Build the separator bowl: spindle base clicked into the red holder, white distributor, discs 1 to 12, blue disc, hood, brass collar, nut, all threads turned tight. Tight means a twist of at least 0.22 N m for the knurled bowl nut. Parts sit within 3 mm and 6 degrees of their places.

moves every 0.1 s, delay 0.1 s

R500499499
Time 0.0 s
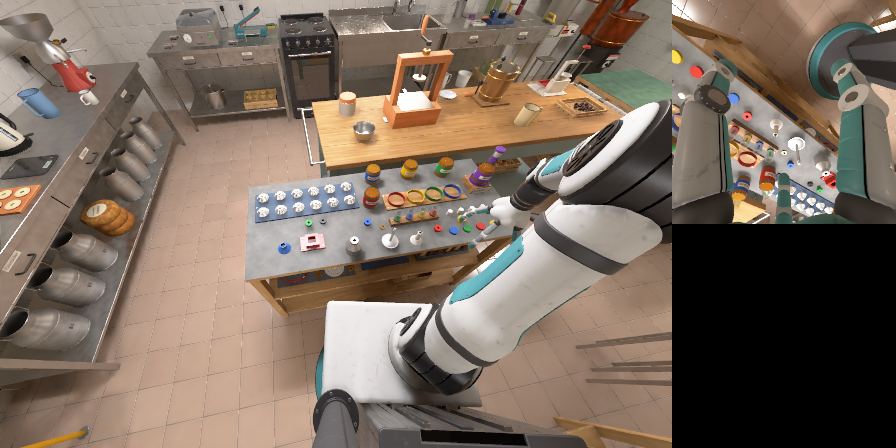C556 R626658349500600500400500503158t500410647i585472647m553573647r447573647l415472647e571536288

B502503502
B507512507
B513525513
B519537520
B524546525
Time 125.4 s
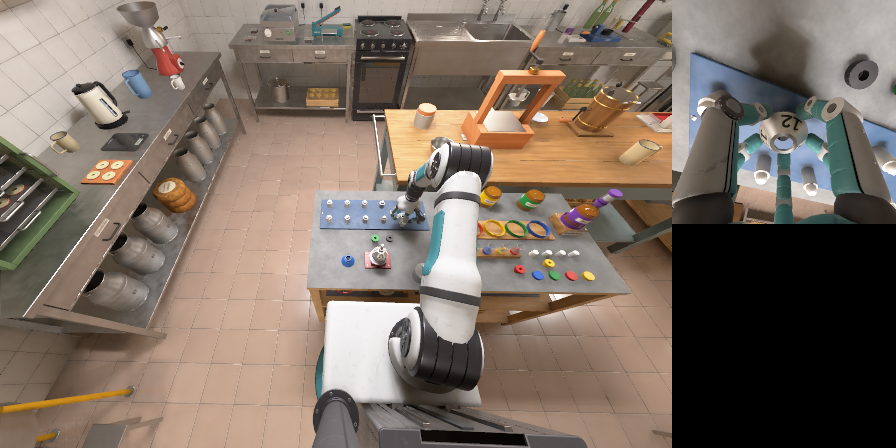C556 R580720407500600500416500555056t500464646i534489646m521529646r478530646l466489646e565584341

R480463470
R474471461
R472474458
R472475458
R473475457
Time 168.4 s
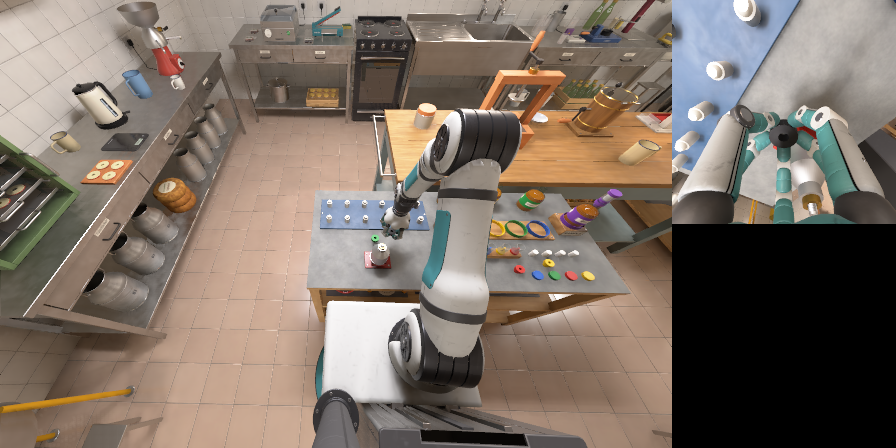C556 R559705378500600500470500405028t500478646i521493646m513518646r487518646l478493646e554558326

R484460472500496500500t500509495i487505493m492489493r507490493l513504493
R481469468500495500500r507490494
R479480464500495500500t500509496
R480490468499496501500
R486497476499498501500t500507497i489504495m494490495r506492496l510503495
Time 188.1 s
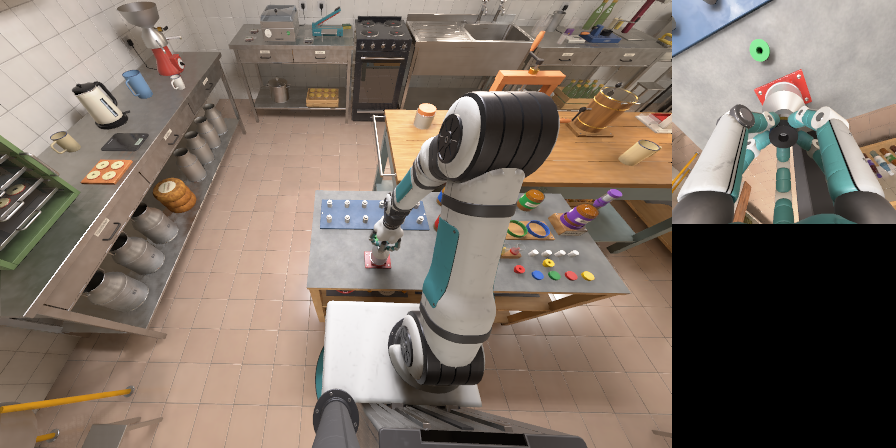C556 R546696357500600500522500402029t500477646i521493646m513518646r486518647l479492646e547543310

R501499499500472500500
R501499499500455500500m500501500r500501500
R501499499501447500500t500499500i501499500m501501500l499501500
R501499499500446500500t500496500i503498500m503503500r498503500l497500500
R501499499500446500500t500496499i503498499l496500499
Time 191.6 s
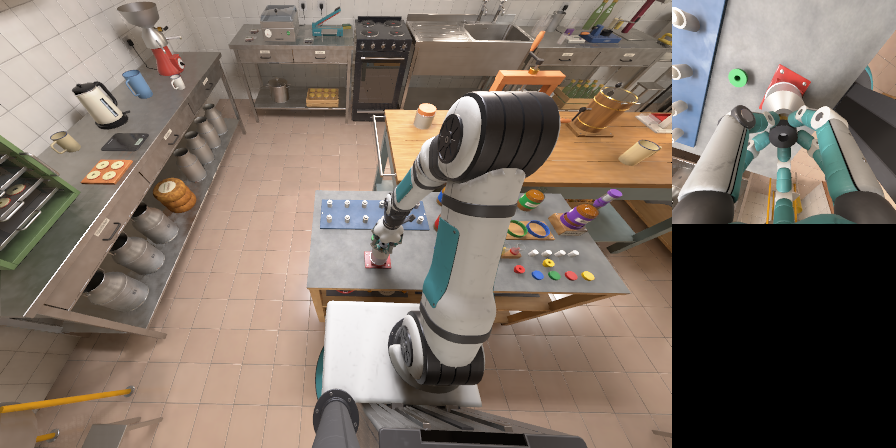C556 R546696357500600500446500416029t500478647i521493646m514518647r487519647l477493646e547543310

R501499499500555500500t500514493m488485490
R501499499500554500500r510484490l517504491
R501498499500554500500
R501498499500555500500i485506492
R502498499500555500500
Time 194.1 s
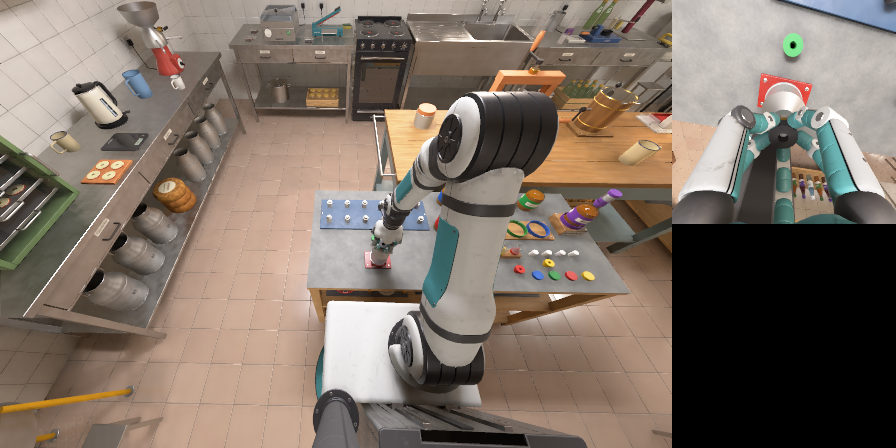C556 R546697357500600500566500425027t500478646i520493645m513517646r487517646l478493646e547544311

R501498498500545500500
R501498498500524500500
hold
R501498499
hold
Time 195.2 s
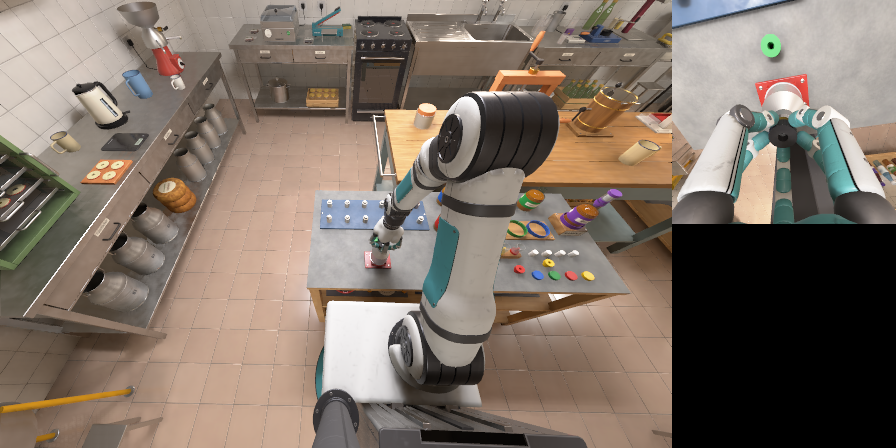C556 R546697357500600500551500414031t500476647i522493646m513519646r485519647l476492646e547544311

R501499498500446500500t500496500i504498500m503503500r498504500l496499500
R501499498500446500500t500495500i505498501m503504501r497505500l495499501
R501499499500446500500i505498501r498503500l497499501
R500499500500446500500t500499500i502499501m501502500
R500500500500446501500
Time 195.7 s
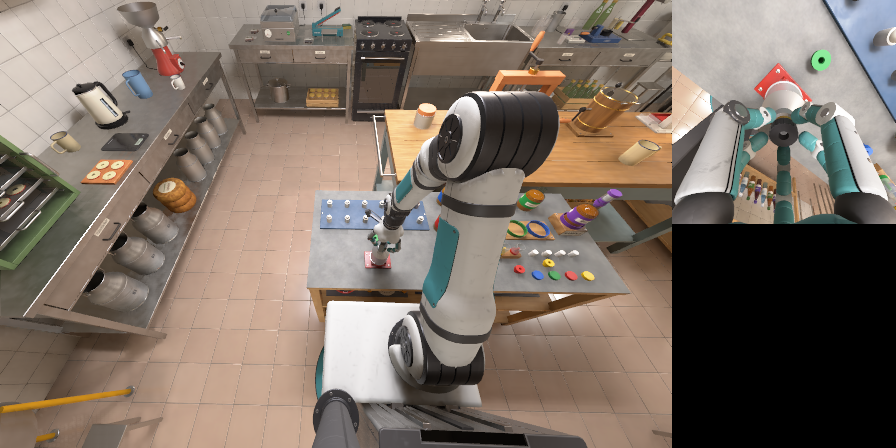C556 R547697357500600500600500495041t500471647i527491646m516522647r483523646l472491647e547543311

R501500499500446501500
R502499499500446500500
R501499499500446500500
R500499499500446500500
R501499499500447500500
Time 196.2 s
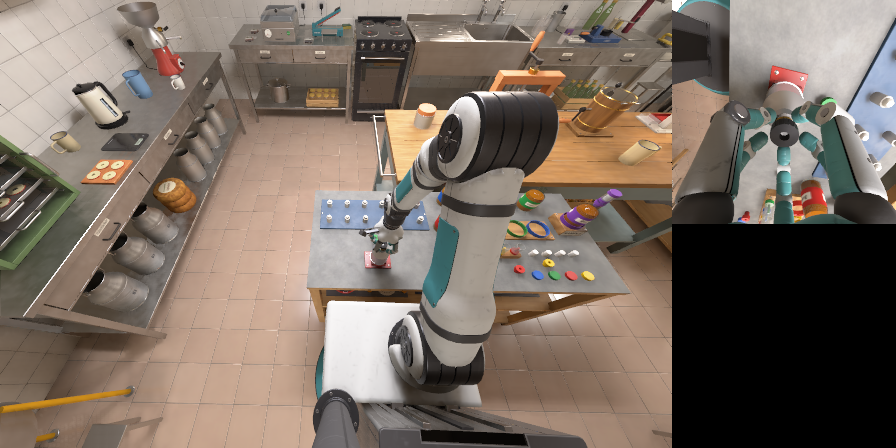C556 R546697357500600500559500581041t500471647i527491647m517523646r483523646l472491647e547544311

R501499499500447500500
R501499499500446500500
R501499499500446500500
R501499499500446500500
R501499499500446501500
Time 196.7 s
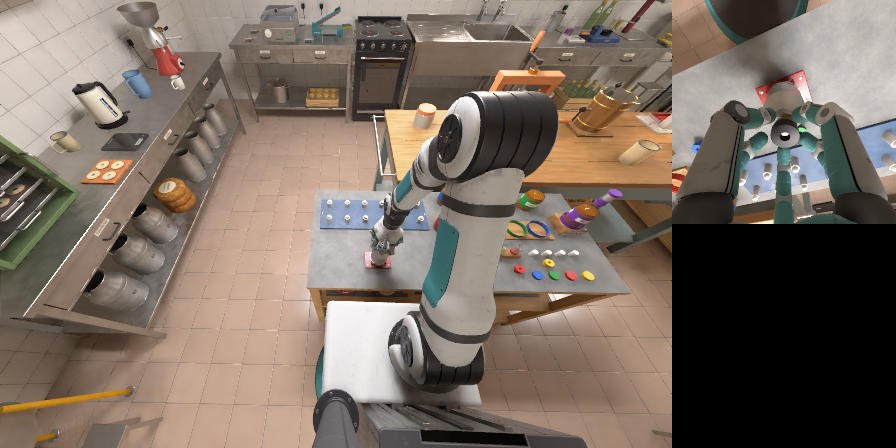C556 R546697357500600500466500594041t500471647i527491647m517523646r483523646l472491647e547543311

R501499499500446501500
R501500499500446500500
R501500499500446500500
R500499499500447500500
R501499499501447500500
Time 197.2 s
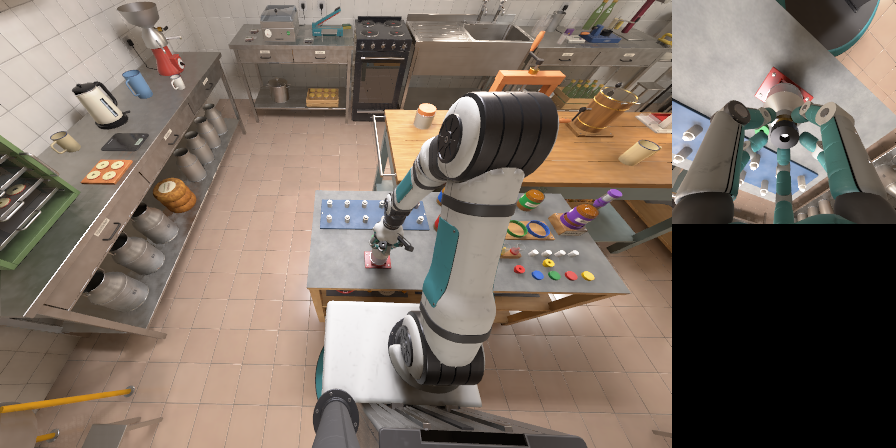C556 R547697357500600500403500523041t500471647i527491647m517523646r483523646l472491647e547544311

R501499499501446500500
R501499499500446500500
R500499499500446500500
R501499499500446500500t500503500i498501500m499499500r501499500l502501500
R501499499500446500500t500505500i495502500m498497500r503497500l505502500
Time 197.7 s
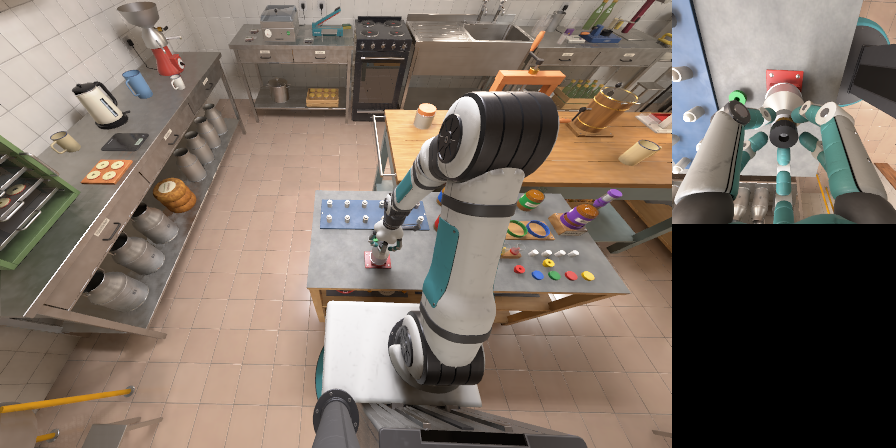C556 R546697357500600500427500432041t500471647i527491647m517523646r483523646l472491647e547544311

R501499499500450500500t500505500i495502500l505502500
R501500499500467500500t500505500i495502500m498497500r503497500l505502500
R501500499500485500500t500505500i495502500m497496500r503496500l505502500
Rt500500499r499500500l501500499
R501499498t500502499i498501499m500499500r501499499l503501499
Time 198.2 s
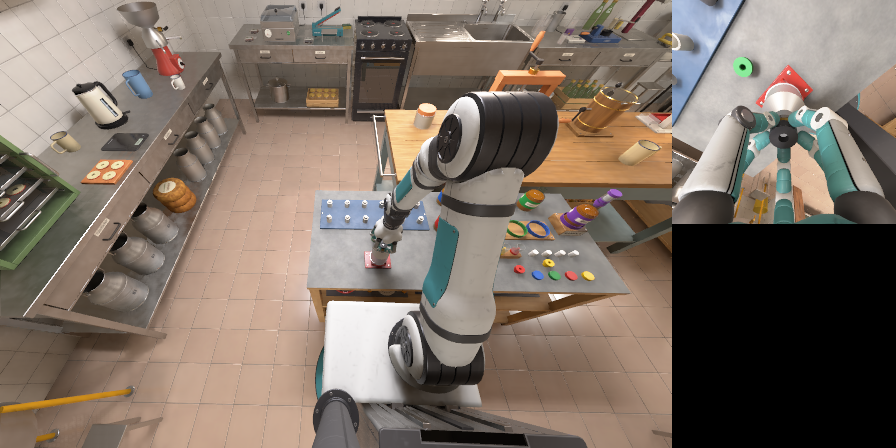C556 R546697358500600500479500402031t500477647i521493647m514519647r485520647l477492648e547544311

Rt500507497i491502496m496494497r506493496l509504496
Rt500512495i486504492m493490493r510488493l515506492
R501499498500503500500t500513494i484505491m491489492r510487492l517506491
R501499498500522500500t500513493i483505490m491488491r511486491l518506490
R501499498500542500500t500514492i482506489m490487491r511484490l519507489
R501499498500553500500t500514493
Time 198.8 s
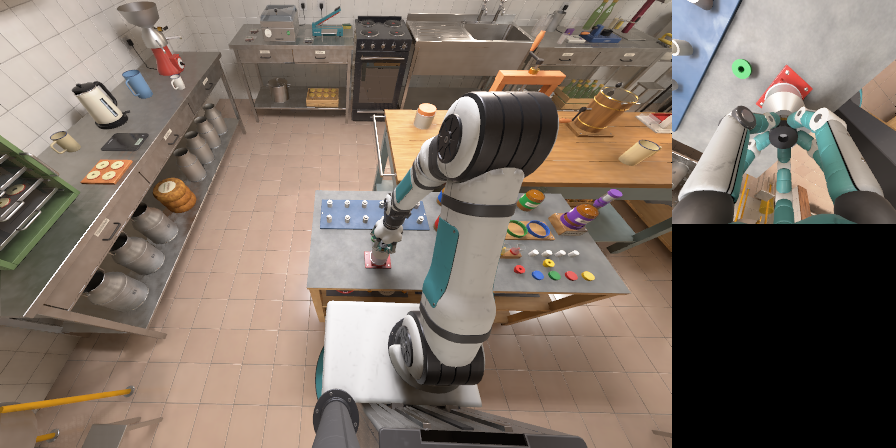C556 R547697357500600500467500405028t500478647i519493646m513517645r486519646l478493647e547544311

R501499499500555500500l520505489
R500499499500554500500m489488491
R500499499500554500500
R501499499500555500500
R501499499500555500500
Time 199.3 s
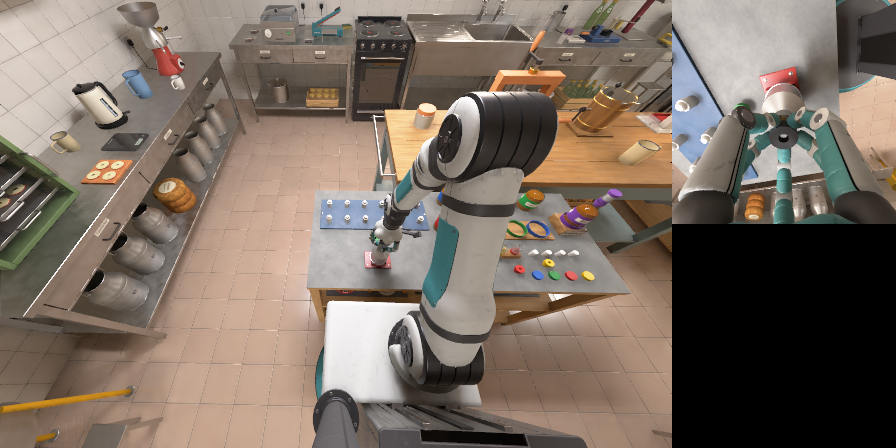C556 R546697357500600500403500474028t500479646i519494646m513517645r487519646l479493646e547544311

R501499500500554500500
R501498500500554500500
R501498500500555500500
R501499500500555500500
R502499500501554500500
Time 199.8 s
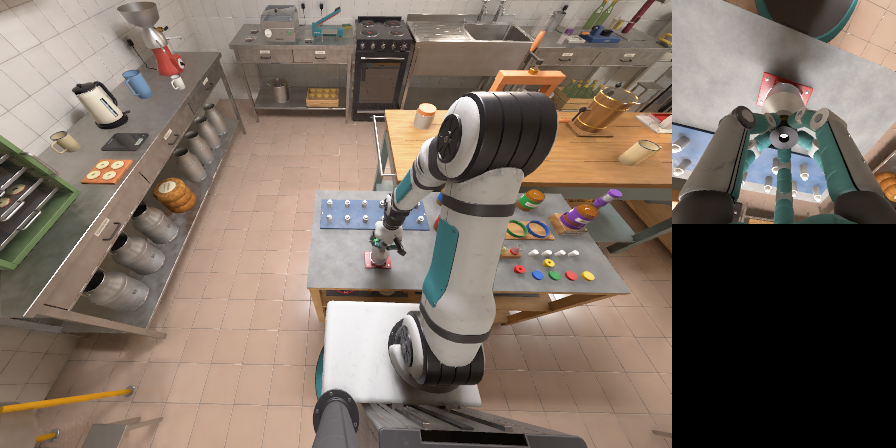C556 R546697357500600500426500567028t500479646i520494646m514517646r487519646l479494646e547544311

R502498500501554500500m487488491r510483490l519504490
R502498500500555500500
R502499500500555500500
R502499500500554500500
R502498499500554500500
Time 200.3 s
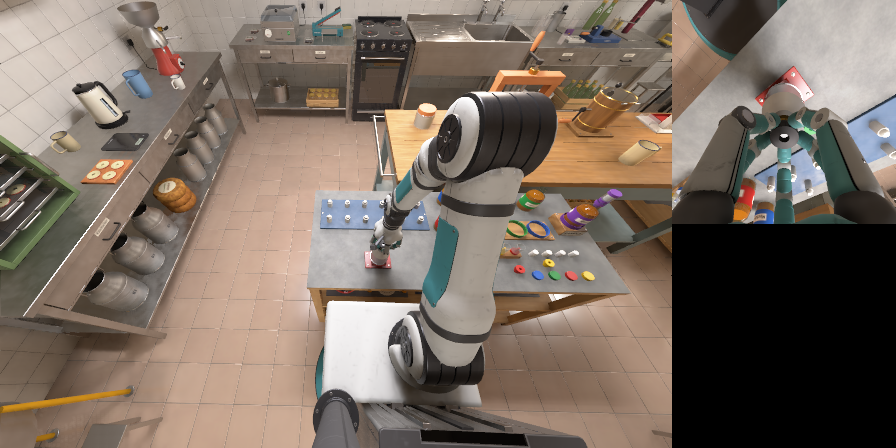C556 R546697357500600500517500599028t500479646i520494646m513518646r487519646l480493646e547544311

R502498499500555500500
R503499499500555500500
R503499499501555500500
R503498499500554500500
R502499498500554500500
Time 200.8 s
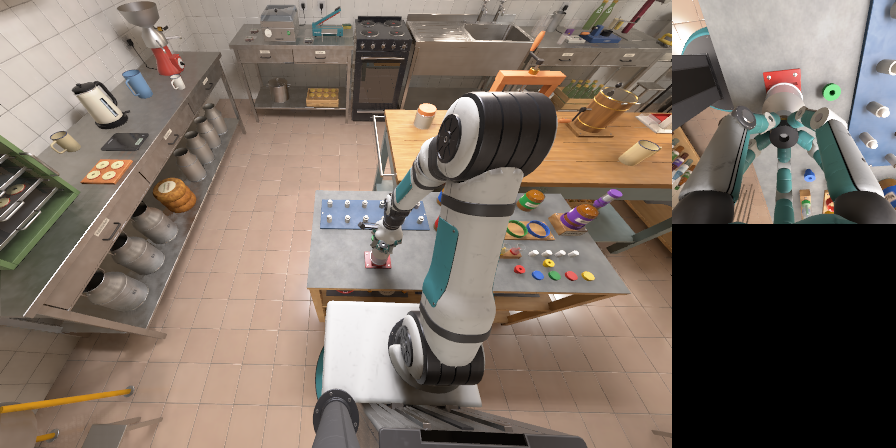C556 R546697357500600500592500540028t500478647i520493646m514517645r487519646l479493646e547544311

R502499498500555500500m485490491r507483491
R502498498500554500500i482510489l519501490
R502499499500543500500i483512489m482492491r504482491l520499490
R502498498500530499500i484514489m481494491r502481491l521496490
R501499499500498500500i486516490m479496492r501480491l522493490
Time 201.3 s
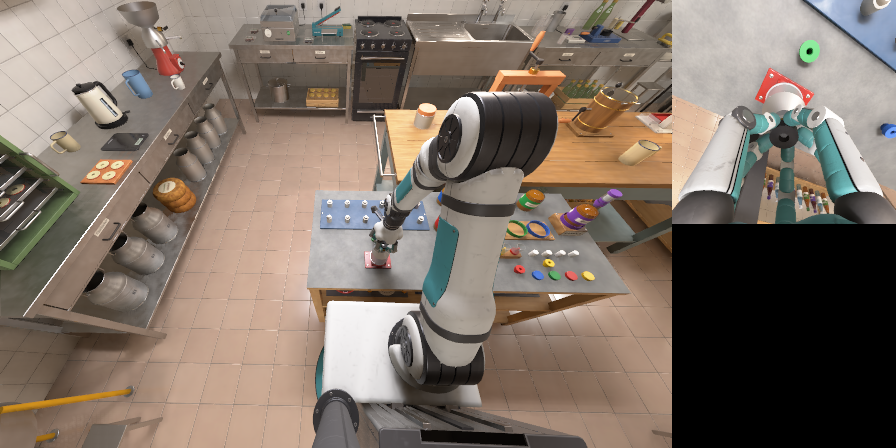C556 R546697357499600500587501451027t500479647i517488646m517513645r492521645l478498646e547544311

Ri487518490r500479491l523491490
hold
Rm480495492l523493489
hold
Rt500512494i488514492m482496493r502482492l520494491
R501499498t500505498i495505497m494497497r501493497l508499497
Rt500499500i501500500m501500500r500500501l500500501
Rm500501500r499500500l500499500
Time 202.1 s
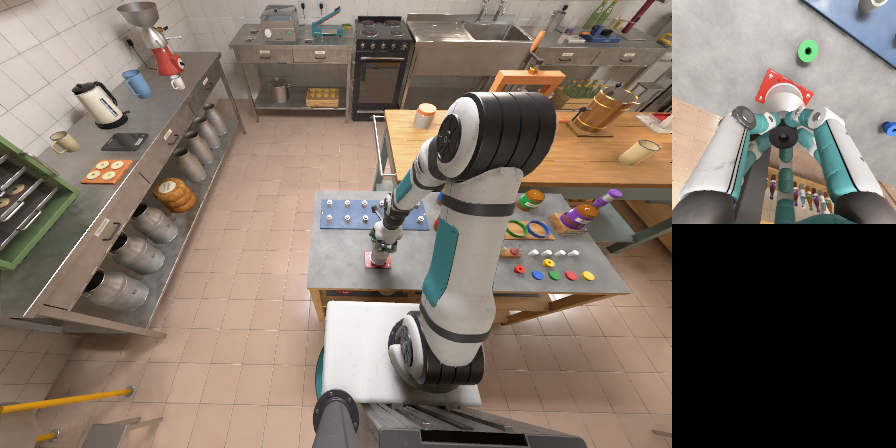C556 R546697358500600500589500454028t500479647i518490646m516515645r489520646l477496647e547544311

Rr499500500l500499500
R501499499t500500499i500501499m499502499r499500499l499499499
Rt500498499i502501499m500503499r498501499l498498499
Rt500493500i507500500m501507500r495504500l494496500
Rt500490500i512500500m503511501r493507501l492495500
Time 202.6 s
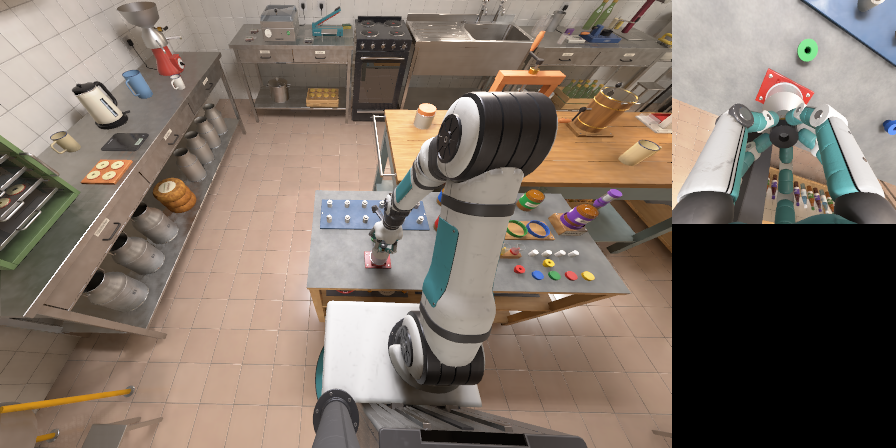C556 R546697358500600500588500453034t500475646i521489646m518517645r488522646l475495646e547544311

Rl494496500
Ri506500500m501505501r496502500l497497500
Rt500499500r498500500
hold
hold
R501491499
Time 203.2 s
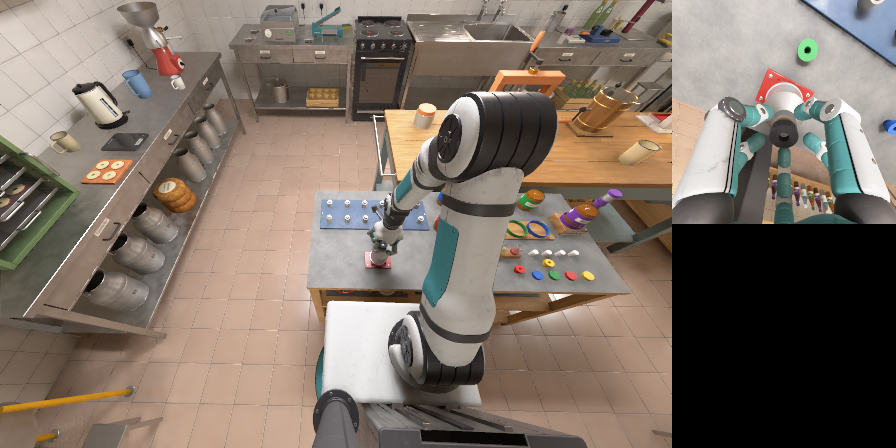C556 R546697358500600500588500453051t500466646i532489646m520527646r481527646l469490647e547544311

R502481499
R507467499
R514458498
R529462497
R541474497
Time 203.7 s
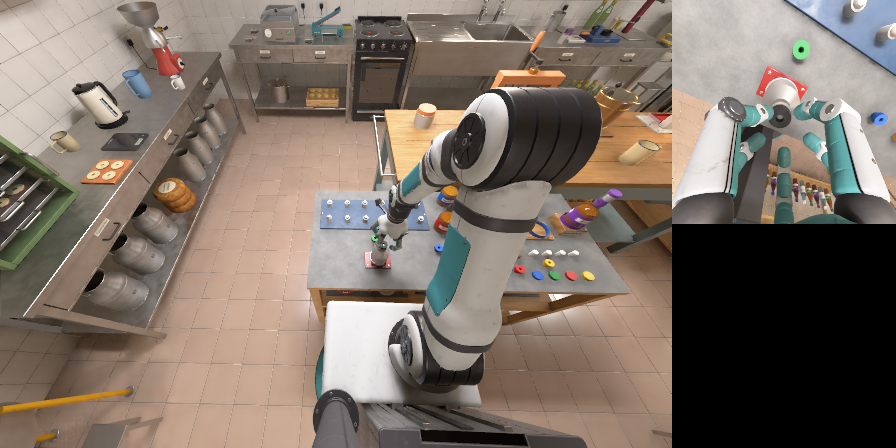C556 R549685357500600500588501453051t500466646i532489646m520527647r481527647l469490647e548538300

R537485498
R525491499
R512496499
R504499499500500499500
hold
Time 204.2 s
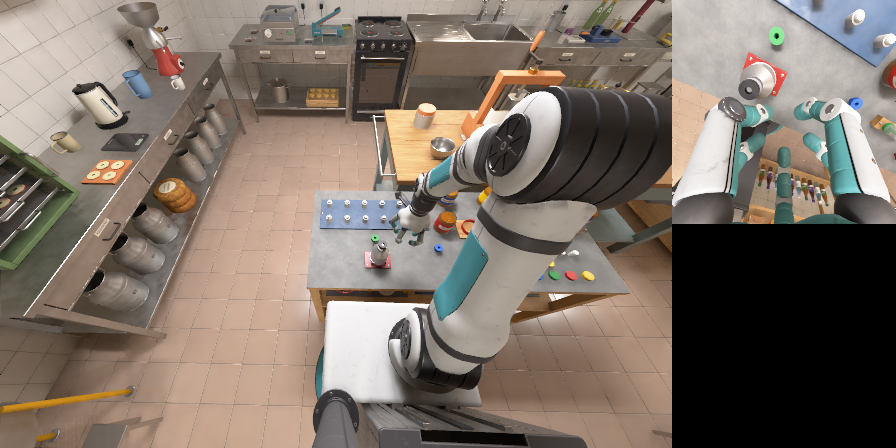C556 R563677357499600500588501453051t500466646i532489646m520527647r481527647l469490647e553535294

hold
hold
hold
hold
hold
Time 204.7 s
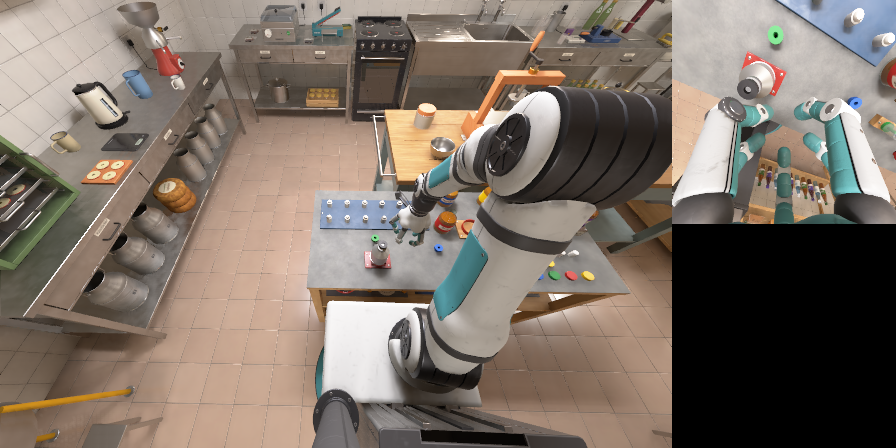C556 R564677357500600500588500453051t500466646i532489646m520527647r481527647l469490647e553535294

hold
hold
hold
hold
hold
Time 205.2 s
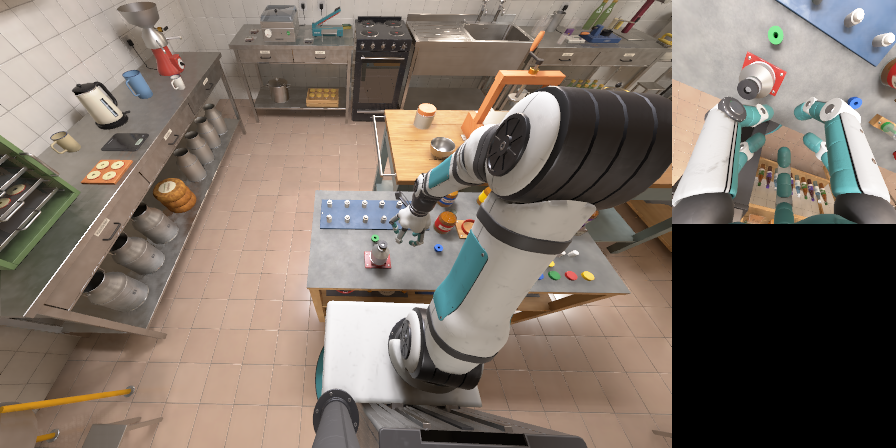C556 R564677357500600500588500453051t500466646i532489646m520527647r481527647l469490647e553535294

done
